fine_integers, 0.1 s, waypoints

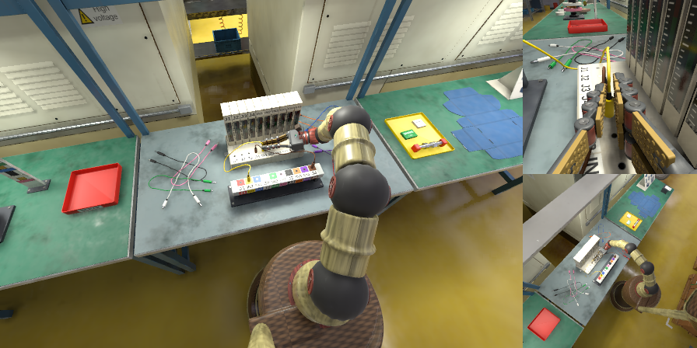R 682 -1 101, 17 96 -21, 99 -17 2, 9. Base. Camera 47 173 924, 50 -12 -86, -23 -97 0
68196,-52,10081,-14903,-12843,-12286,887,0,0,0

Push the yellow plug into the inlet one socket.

68217,-144,10061,-14983,-12913,-12128,2303,-14,33,-2
